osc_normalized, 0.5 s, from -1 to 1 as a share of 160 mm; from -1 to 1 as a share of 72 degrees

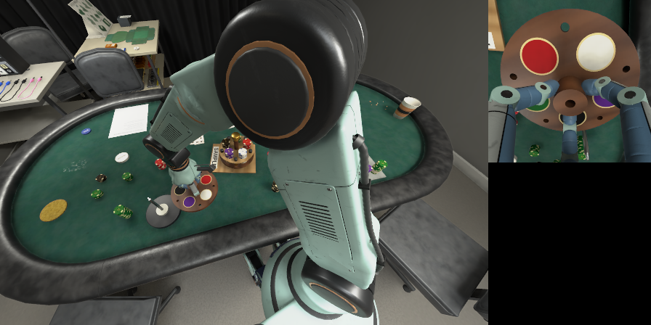R 366 232 926, 0 -1 -100, -60 80 -1, 30, tips 0 -22 145, 20 12 145, -20 12 146. Base. Camera 39 179 1477, 51 -25 -83, -44 -90 0

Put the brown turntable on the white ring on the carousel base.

[0.124, 0.642, 0.211, 0.008, -0.004, -0.258, 0.79, 0.000, 0.000, 0.000, 0.000, 0.000, 0.000, 0.000, 0.000, 0.000, 0.000, 0.000, 0.000]
